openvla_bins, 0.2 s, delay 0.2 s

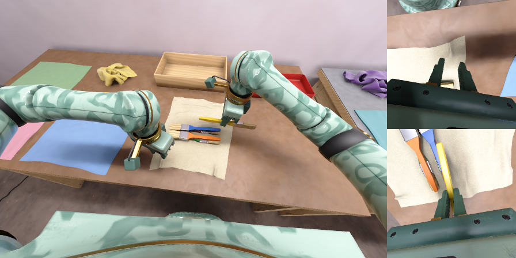R 108 -28 496, -11 52 85, 24 -82 53, 9. L -112 75 450, 0 53 85, -90 -37 23, 29. Base. Camera 481, 0 -54 -84

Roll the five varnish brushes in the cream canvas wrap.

107 133 130 129 122 127 17 123 136 132 128 114 106 68 128 128 128
